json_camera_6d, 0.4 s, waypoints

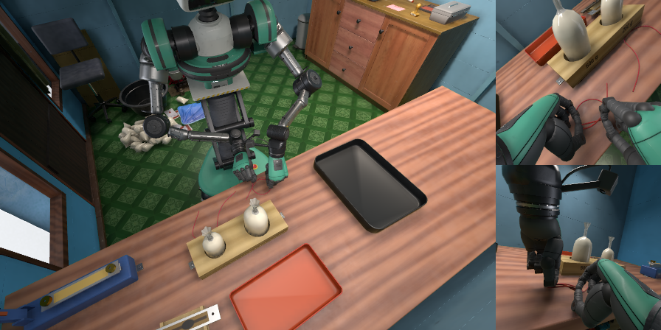R 31 70 923, 49 86 16, -20 29 -93, 0, tips 17 39 106, 19 51 108, 7 45 63, -10 43 56, -22 42 51. L 83 64 923, -15 42 89, -20 -90 39, 0, tips 18 -41 107, 20 -51 109, 7 -43 66, -10 -40 59, -21 -40 53. Base. Camera 796, -5 -60 -80
{"right": {"position": [0.031, 0.070, 0.923], "rotation": [0.847, -0.425, -0.318, -0.203, 0.295, -0.934], "gripper": 0.000, "thumb": [0.017, 0.039, 0.106], "index": [0.019, 0.051, 0.108], "middle": [0.007, 0.045, 0.063], "ring": [-0.010, 0.043, 0.056], "little": [-0.022, 0.042, 0.051]}, "left": {"position": [0.083, 0.064, 0.923], "rotation": [-0.969, 0.115, -0.220, -0.196, -0.898, 0.393], "gripper": 0.000, "thumb": [0.018, -0.041, 0.107], "index": [0.020, -0.051, 0.109], "middle": [0.007, -0.043, 0.066], "ring": [-0.010, -0.040, 0.059], "little": [-0.021, -0.040, 0.053]}, "base": [0.000, 0.000, 0.000]}

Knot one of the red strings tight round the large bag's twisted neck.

{"right": {"position": [0.030, 0.070, 0.922], "rotation": [0.847, -0.430, -0.313, -0.192, 0.301, -0.934], "gripper": 0.000, "thumb": [0.018, 0.047, 0.102], "index": [0.021, 0.042, 0.102], "middle": [0.007, 0.044, 0.063], "ring": [-0.010, 0.043, 0.056], "little": [-0.021, 0.041, 0.052]}, "left": {"position": [0.079, 0.059, 0.917], "rotation": [-0.912, 0.101, -0.397, -0.311, -0.802, 0.510], "gripper": 0.000, "thumb": [0.018, -0.051, 0.101], "index": [0.021, -0.042, 0.102], "middle": [0.007, -0.044, 0.063], "ring": [-0.010, -0.042, 0.057], "little": [-0.022, -0.042, 0.051]}, "base": [0.000, 0.000, 0.000]}
